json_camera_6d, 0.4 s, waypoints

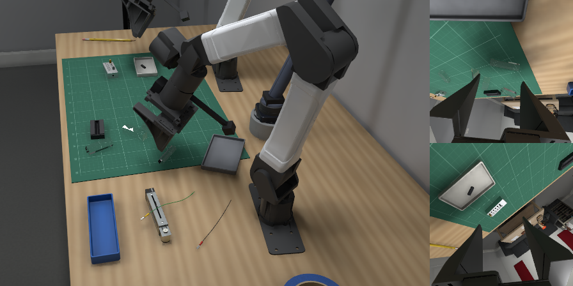R -218 -314 1348, -55 82 16, 2 20 -98, 75. L -98 -11 1047, -48 57 67, -41 52 -74, 75. Camera 660, 6 -81 -58
{"right": {"position": [-0.218, -0.314, 1.348], "rotation": [0.833, 0.537, 0.132, 0.023, 0.205, -0.979], "gripper": 0.075}, "left": {"position": [-0.098, -0.011, 1.047], "rotation": [0.774, 0.633, 0.017, -0.412, 0.524, -0.745], "gripper": 0.075}}

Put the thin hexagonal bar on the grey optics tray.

{"right": {"position": [-0.218, -0.314, 1.348], "rotation": [0.833, 0.537, 0.132, 0.023, 0.205, -0.979], "gripper": 0.075}, "left": {"position": [-0.101, 0.022, 1.068], "rotation": [0.785, 0.620, 0.000, -0.407, 0.515, -0.755], "gripper": 0.075}}
